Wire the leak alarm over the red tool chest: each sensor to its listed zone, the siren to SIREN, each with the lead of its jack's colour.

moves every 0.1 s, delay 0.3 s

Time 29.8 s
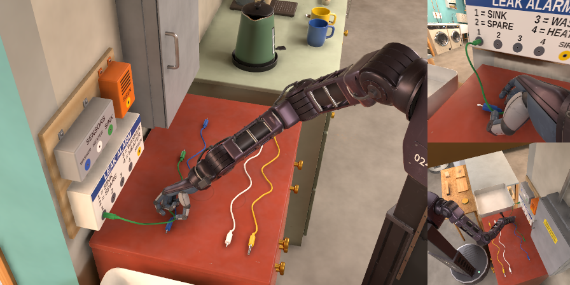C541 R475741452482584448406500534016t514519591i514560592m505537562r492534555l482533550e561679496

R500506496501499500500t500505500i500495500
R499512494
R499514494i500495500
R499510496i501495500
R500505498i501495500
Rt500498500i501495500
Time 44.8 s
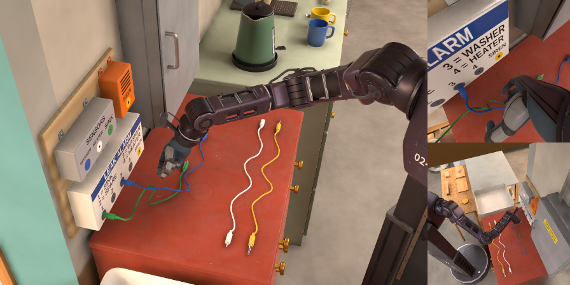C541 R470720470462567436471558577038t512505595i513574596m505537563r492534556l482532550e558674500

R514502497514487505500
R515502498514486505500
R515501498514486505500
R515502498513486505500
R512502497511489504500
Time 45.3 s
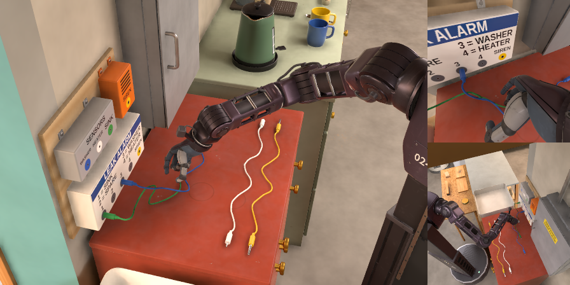C541 R477721470470578446449535579038t512505595i513574596m505537563r492534556l482532550e563672504

R510501498509491503500
R506500498506494502500
R503500498503497501500
hold
hold
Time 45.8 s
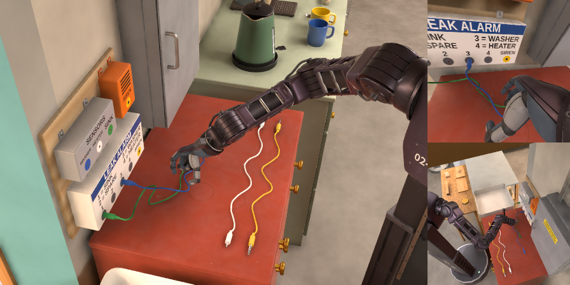C541 R483722470474586456432516572038t512505595i513574596m505537563r492534556l482532550e568670507

hold
hold
hold
R499500499
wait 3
R506497495501498501500t500503497i500494495
R513496489501495502500t501512495i501488496
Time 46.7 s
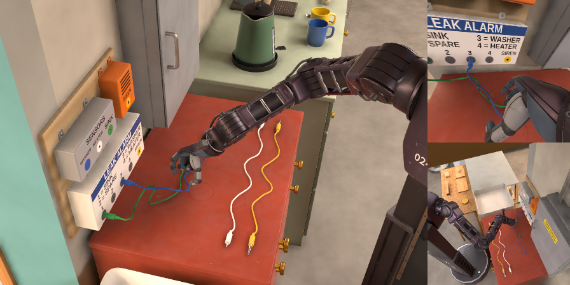C541 R483723469474586457431515571038t512505595i513574596m505537563r492534556l482532550e568670507

R523501481501492503500i501488497
R530509475500489504500t501509498i501494500
R536515470501486505500t501505498i501496498m500500499r500500499
R538517469501485506500t500501500i500498500m500500499e529510497
R538517469501485506500m500499500e528509497
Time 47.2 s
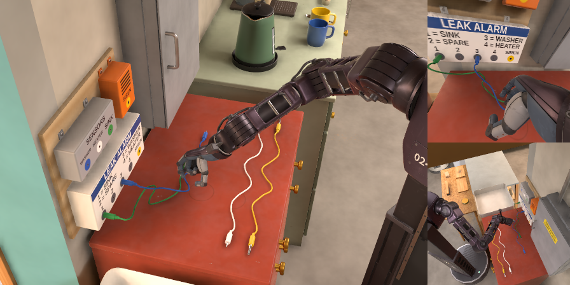C541 R489723465475586456425512566022t513515591i514562592m505537563r492534556l482532550e571671508

R537517469500485505500t500501500m500500501
R532517472500487504500t500505498i501493497m500500499
R525517476500490504500t500501500i500500499m500501500r500500501
R516520480500493503500
R508521485i499504501m500500501
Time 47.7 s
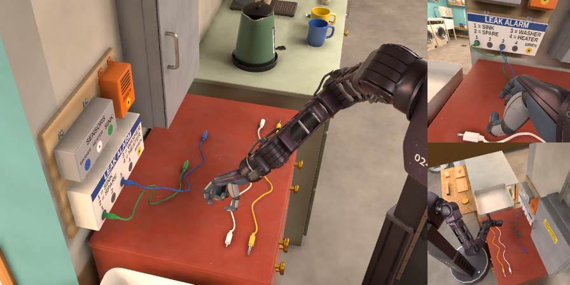C541 R508731450478584451411503545017t514518590i514560592m505536563r492534555l482532550e586676506

R502518490500498500500
R499514493
R499508496
hold
hold
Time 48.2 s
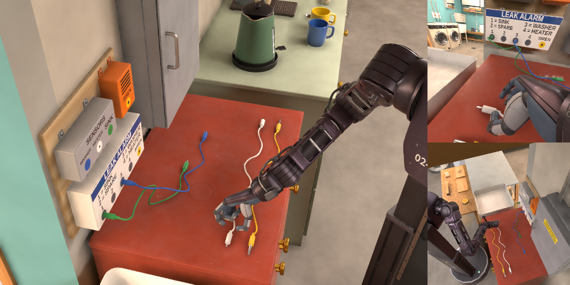C541 R513740443480584449407500537017t514519591i514560591m505537563r492534556l482532550e592683500

R500506497t501505500i501496501
R499512495e498506493
R499514495i501495500e499507493
R500511497i500495500e499505494
Rt500501500i500495500e500502497
R500502499t500501500i500495500
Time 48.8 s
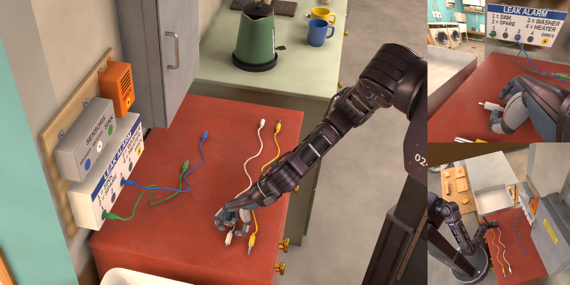C541 R513744441480584449407500537012t514522591i515557592m505537563r492534556l482532550e592685497

Rt500502500i501495500
Rt500503500i501495500
Rt500504500i500500499
Rt500500499i500499500
Rt500506497i501492496m500500499r500500499
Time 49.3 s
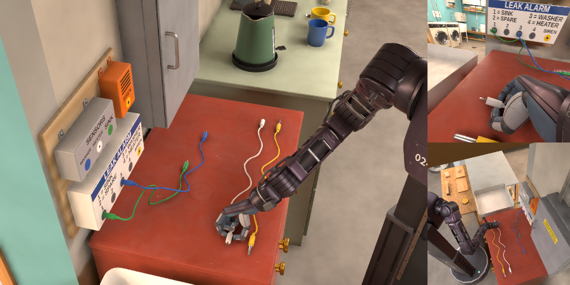C541 R513746441480584449407500537006t515525591i515551592m505537562r492534556l482532550e592686495

R500499499t501512493i503486492m500500497r500500497l501501498
R500491498t502518490i504482488
R499482499500501500500t502513494i503487492m500500497
R493471503498503499500t501508497i502492496m500500497r500500498l500500498
R486464508495505497500t501507497r500500498e483482520
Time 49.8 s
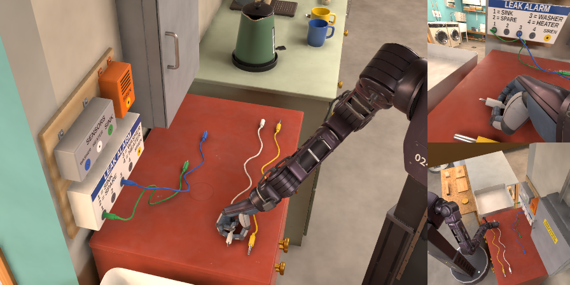C541 R513746441480584449407500537002t515527590i515547591m505537561r492534555l482533549e592686495

R477461512491508495500i501492496m500500497r500500498l500500498e474477523
R469462517489511493500t501508496r500500498l500500498
R465463519487512492500m500500498r499500498
R464464519487512492500t501510495i502491494m500500498r499500498l500501498
R465465520487513492500t501512494i502489493r500501498
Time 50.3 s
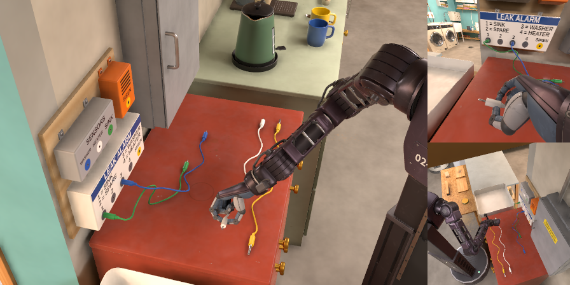C541 R508732444480581445410506543002t515527590i517547591m505537557r492534551l482533546e586680503

R466466519487513492500t501510496i502491495m500501498
R468470518487513492500t501512495i501489494r500501499l500501499e476477509
R471474517487512492500t502513493i501487492r500501499e478480506
R474480515488512492500t503515492i500486491
R478484514488513492500t503517491i502485490
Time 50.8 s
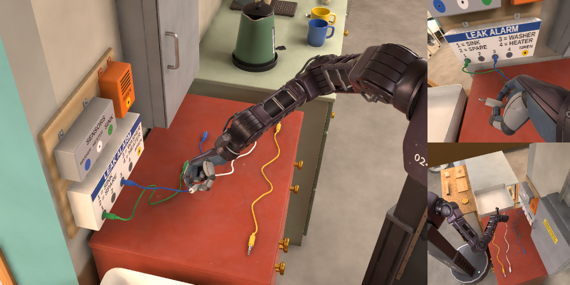C541 R490714454477571433423530557002t515527590i518547591m505537554r492534548l482534544e572668510

R481489512487513492500t503517490i504484489r499501499
R484493510487513492500
R487497509487513492500
R489501508487513492500t502513494i503488493
R491504508487513492500t501508497i502492496r500501499l500500499
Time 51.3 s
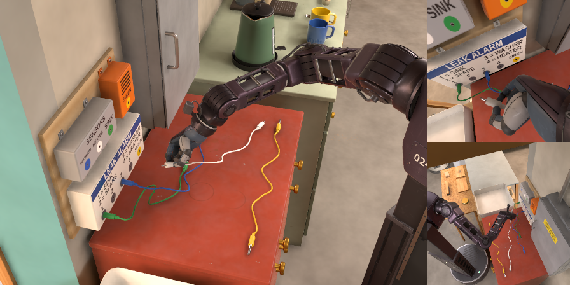C541 R477704462471558424443553562002t515527590i516546591m505538553r492535547l482535543e564662511

R493507507487512492500t501507497e495503496
R495510505487512492500
R496512504488512492500
R497513504488513492500
R498514504487513491500
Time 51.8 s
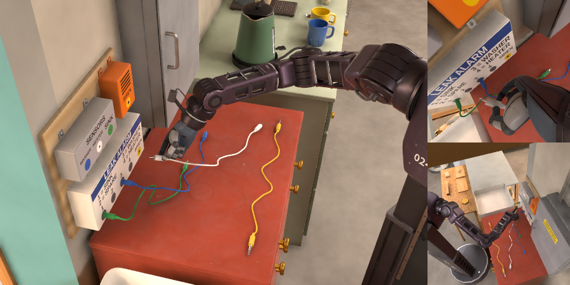C541 R471704466461545419465574558002t515527590i518547592m505538553r491536546l481535542e561664509

R499515503487513491500
R499515503487513492500
R498515503487513492500
R497514504487513492500
R496513504488512492500
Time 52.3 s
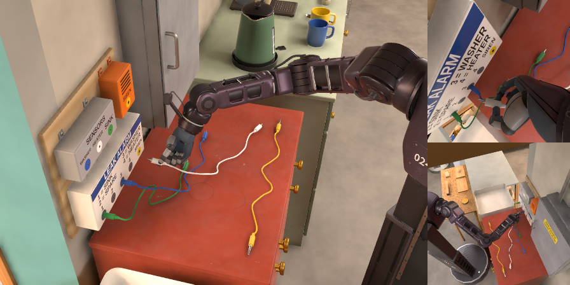C541 R469711469449533420489589544003t515527590i519547592m505538553r491537546l481535542e561668506

R496513503489511493500
R495512503490509494500
R493509503492508494500
R488506504494506496500
R484503504497504498500t503508497r500500501l500500501
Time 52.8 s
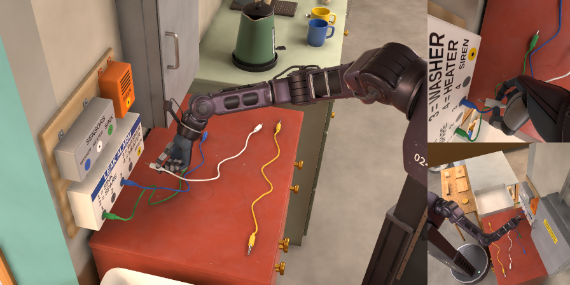C541 R467718471437524426509597524003t515527590i519547592m505538553r491537546l481535542e560673501

R484501504499502499500
R487500503
R493499501
hold
hold
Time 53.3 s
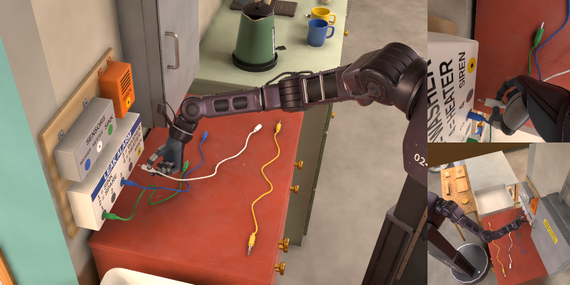C541 R460721473432522430517598514003t516527590i519547592m505538553r491537547l481535543e553675496

hold
hold
R500501498499501498500
R499502497499502496500
R498501496499502495500
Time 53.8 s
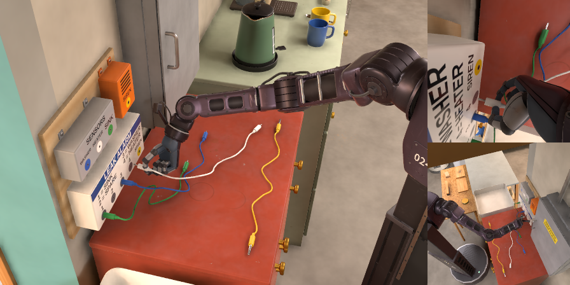C541 R459721474432522430517598514003t516527591i519547592m505538553r491537547l481535543e551674495

R498501496499502495500
R497501497499501497500
R495500499
R496499501
R498498502
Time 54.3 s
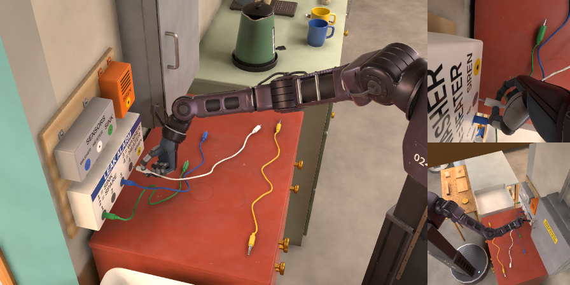C541 R457722473431525432524596512003t516527591i519547592m505538553r491537547l481535543e549673494

R500498503
R501498503t500510496i499491495
R500499502
R499499500
R497498499t501511495
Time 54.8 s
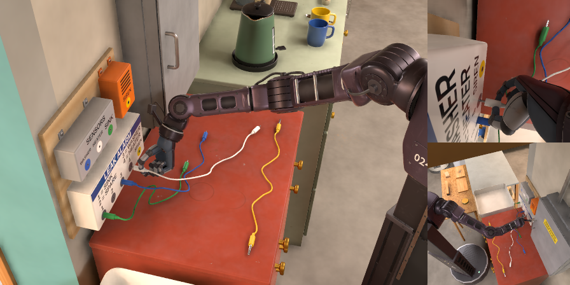C541 R456722474431525432524596511003t516526591i519546592m505538553r491537547l481535543e547673493

R496497500t502512494i497489493
R494497501t502514493i497487492
R494498500t503515492i499485490
R493500500t504517491i503483488
R493500501t505518490i504482487
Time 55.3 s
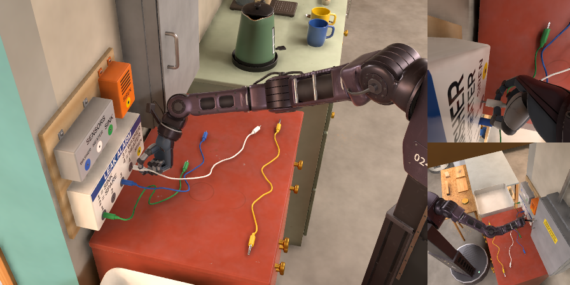C541 R455721475431525432524596511002t513528590i518547592m505538553r491537547l481535543e546672493

R493499501
R494499500
R494499500
hold
hold
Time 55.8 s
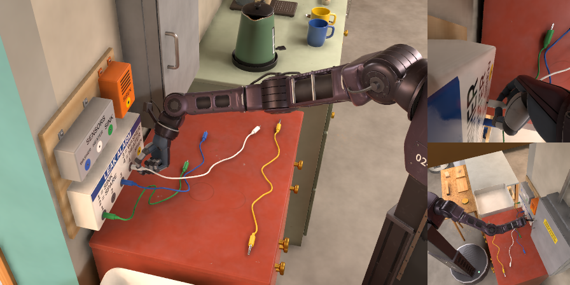C541 R453721475431525432524596511001t511529590i515547592m505538553r491537547l481535543e542671490

hold
R502498503t506515492i504484490m500500501r500499500
R509498508t504506498i501495496m500499504r500498502l501500501
R522497513t504495501i499508499m500499507r500498506l501499504
R535494516501499501500t503491500i499513499m500500506r500498507l501498504
R540489509505494504500t502490500i499513500m500500505l500499503
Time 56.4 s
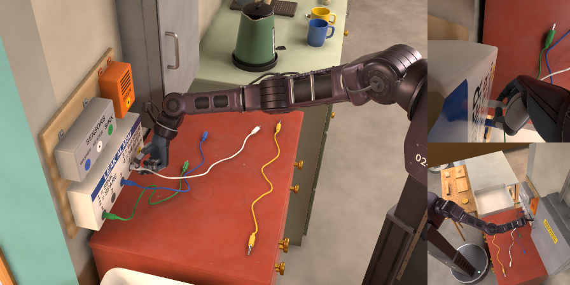C541 R452721476431525432524596511001t511528590i515547592m505538553r491536547l481535543e542671490

R534485498509489507500t500494500i499507501m500500504e533494526
R523484491512487508500r500500502l500500501e523491520
R517485490513486508500r500500501l500500501
R513484491513486509500l500500501
R513484492513486509500l500500501
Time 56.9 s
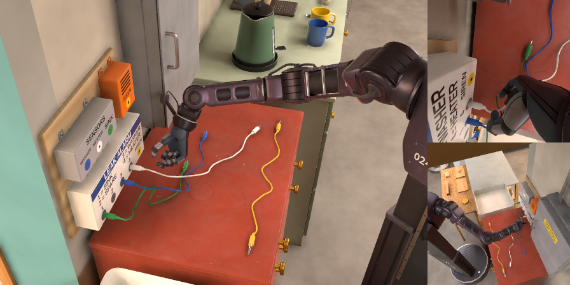C541 R466718481435526429518596519017t514519591i514560591m505537561r491534554l482534547e557671502

R513484492513486509500
R513484491513487509500
R513484490513486509500l501500501
R513484490513486509500
R513486491513486509500
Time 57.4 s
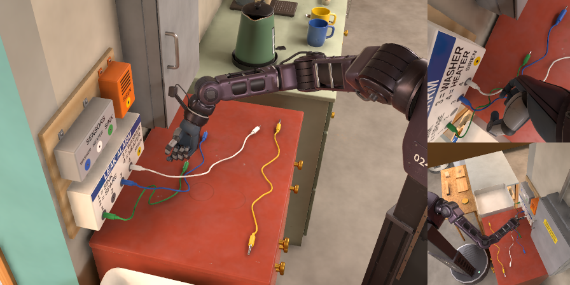C541 R474710476448535422497591542017t514519591i514560592m505537563r491534555l481534549e565666509

R514488490513487509500l500499501
R515490489513487509500
R516492488513486509500e513500503
R518496487513486509500e515507499
R520499486513486509500
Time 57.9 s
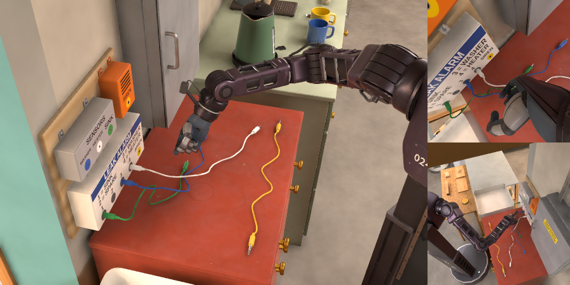C541 R481703472460546420471576558017t514519591i514560592m505537563r491534555l482533550e570663512

R521502485513487509500
R523506484513487508500
R525510482512486509500e521513495
R527515481512486509500e525518491
R530521479513486509500
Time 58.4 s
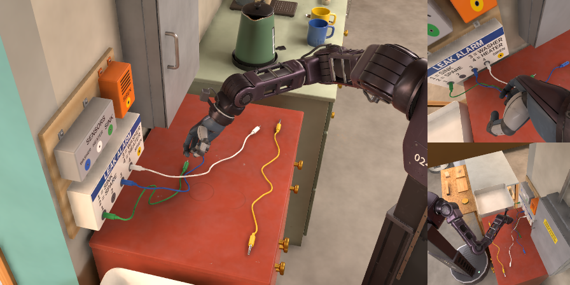C541 R490702467471558424446556563017t514519591i514560592m505537563r491533555l482533550e578664513

R532525478513487508500
R534530477513487508500
R536532476513486509500
R536533476513486509500
R536533476513487509500
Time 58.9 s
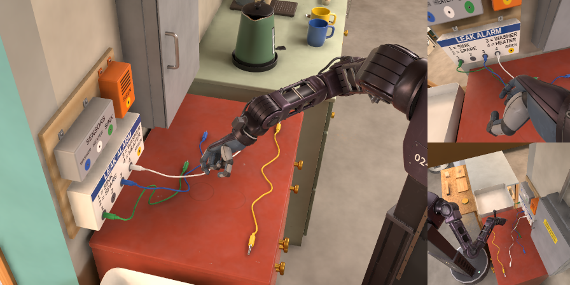C541 R504711458478570432425532558017t514519591i514560592m505537563r491533555l482533550e590671509

R533533477512488508500
R529532478511489507500
R520530482508492505500e516510482
R511528485504495503500e508510485
R503523489502498501500
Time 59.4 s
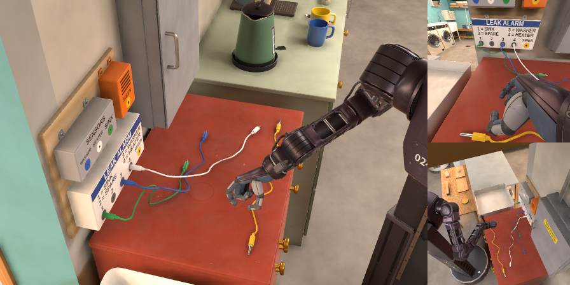C541 R522728447480581444410508544017t514519591i514560592m505537563r491533555l482533550e607680499

R500517492
R499509495
hold
hold
hold
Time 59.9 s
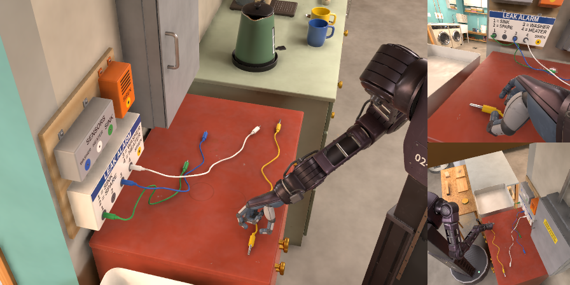C541 R528740441480584449407500536017t514519591i514560592m505537563r491533555l482533550e612685491

R499506497500499500500t501505500i501495500
R499512495
R499514495i501495500
R499511497t500502500i500495500
R500506498i500495500
R500502498t499498500i500495500
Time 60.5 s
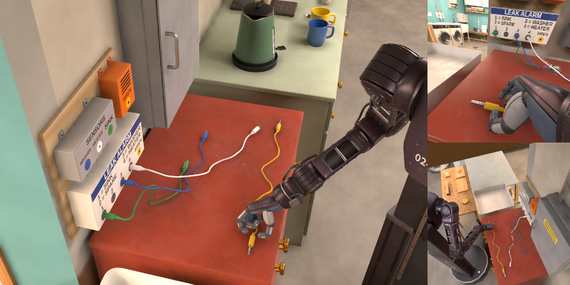C541 R527743440480584449407500536012t514522591i515557592m505537563r491533555l482533550e611686490

Rt500496500i501495500
Ri501495500
Rt500501500i500499499
Rt500507498i500496497m500500499r500500499l500500499
Rt501514495i502491494m500500497r500500498l501500498
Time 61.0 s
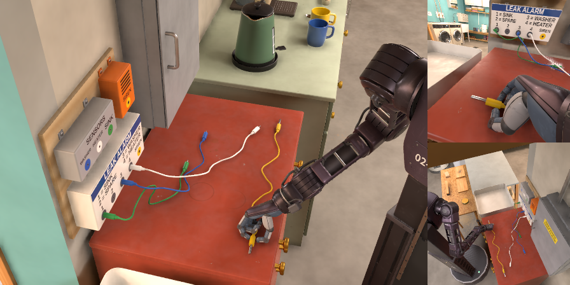C541 R527746439480584449407500536008t514522591i515550592m506536562r491533555l482533550e611688488

R500499499t502517492i503486491r500500497
R500491499t501513495i502489494m500500497l501501498
R499481500t501513494i501489494m500500497r500500498l501500498
R492470504498502499500r500500498
R484463511496505497500i503488493m500500497r500500498l500500498
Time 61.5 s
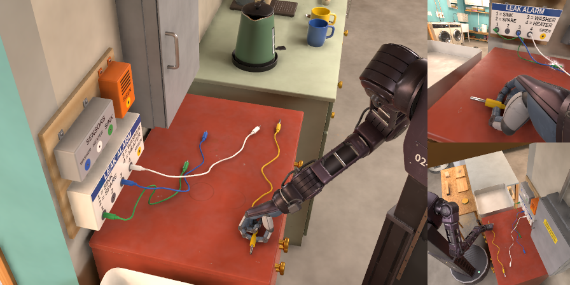C541 R527746439481584449407500536003t515526590i517546590m506537560r492533554l482533549e611688488

R473461519493509495500t502513493r500500498l500500498e475486527
R466463525491512494500t502515492i503486491m500500497r500500498e468485527
R461464528490514493500t502517491i503485490r500500498l500500498
R461465528490514493500m500501498r500501498
R461466528490514493500l500501499
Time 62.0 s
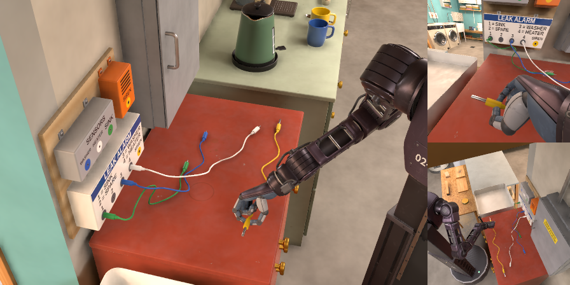C541 R522732443480582446409505541002t514527590i516546591m506537556r492533551l482533546e606683496

R462467528490514493500t502517490m500501499l500501499
R463469527489514493500e469483514
R465473527488515493500r500501499l500501499e471485511
R469479524489515493500
R472483522489516492500
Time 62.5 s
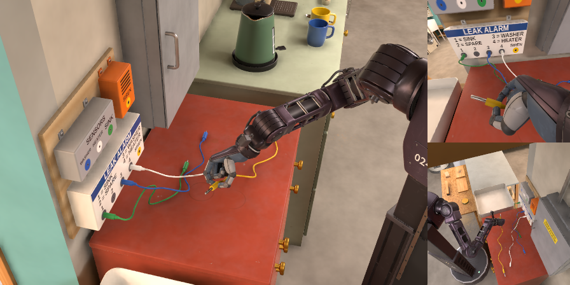C541 R502715458476574437423525559002t514527590i516546591m506538553r492534548l482534544e590676506

R477489519489516492500
R481495517489516492500r499501499
R484500515489515493500
R487503514489515493500
R489506512489515492500
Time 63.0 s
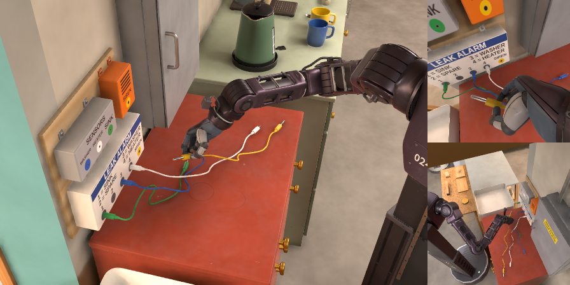C541 R487704470468564430445547569002t514527590i516546591m506538553r492535547l482535543e577671509

R491509510489516492500e491503495
R493512509489516492500
R495515508489515493500
R497516508489515493500
R497516508489515492500
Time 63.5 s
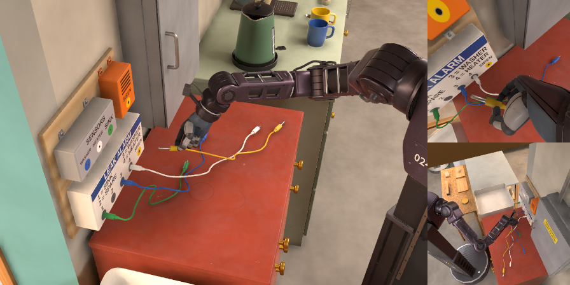C541 R480706477457555428471567569002t514527590i516546591m506538553r491536547l482535543e572673506

R497516507489515492500
R496516507488515492500
R495516507489515493500e492500497
R494514506490514493500e490494502
R493512507492512494500e489495501
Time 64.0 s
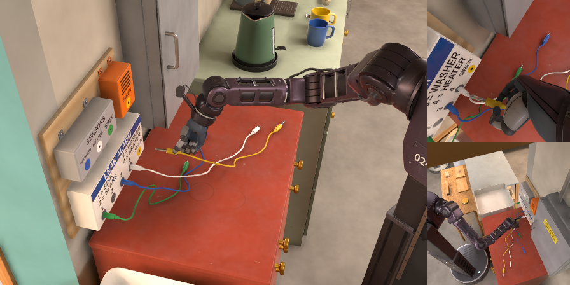C541 R477713482446548431498581558002t514527590i516546591m506538553r491536547l482535543e569677502

R492510507493510495500
R487507506495508496500
R483504505496505497500
R483502504
R486501503
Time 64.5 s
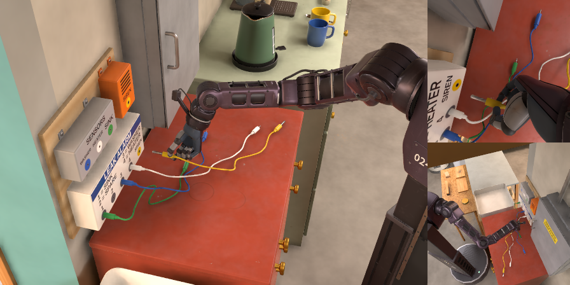C541 R473720486436543437519589541002t514527590i516546591m506538553r491536547l482535543e565676501

R492499501
hold
hold
hold
hold
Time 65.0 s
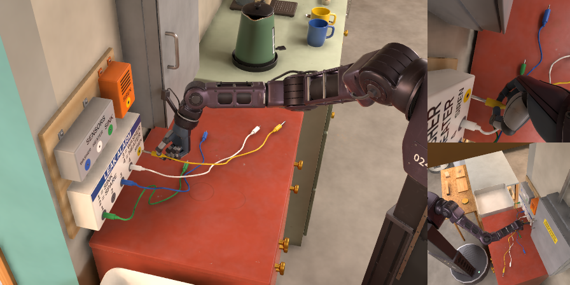C541 R466722488434542438523590537002t514527590i516546591m506538553r491536547l482535543e557675498

hold
R500500499500499499500
R500500500500498499500
R499500500500497499500
R498500500500497499500
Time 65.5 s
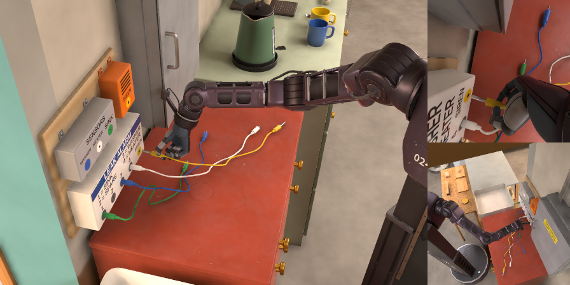C541 R466722488434543438523590537002t514527590i516546591m506538553r491536547l482535543e557675498

R497499500
R495499500
R494500501
R493499501
R493499501500500500500
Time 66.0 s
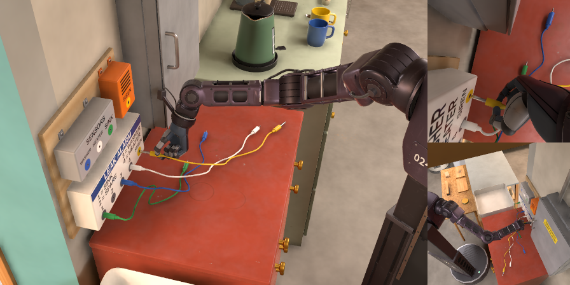C541 R465722489438544435523590538002t514527590i516546591m506538553r491536547l482535543e554674498

R494499500
R494499500
R494498500
R493498501
R493498501
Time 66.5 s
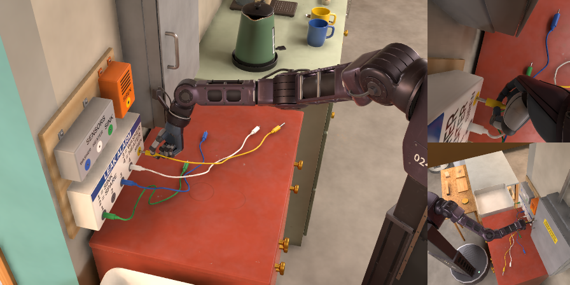C541 R462722489438544435523590538002t514527590i516546591m506538553r491536547l482535543e550673496

Rt503518490i503482489
hold
R497499499
hold
hold
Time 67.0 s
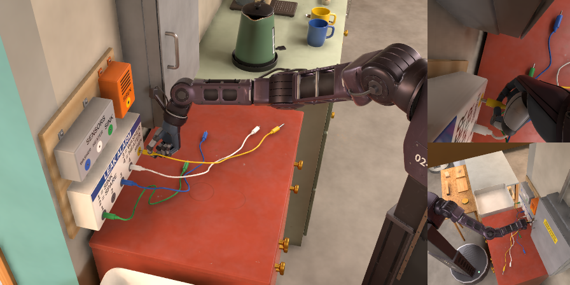C541 R460722490438544435523590538002t513528590i516546591m506538553r491536547l482535543e548671495

hold
Rt505522486i505479484
R497498498t505523485i505478483
R495498498i505478482
R493498499
R491498500
R489497500
R489497500
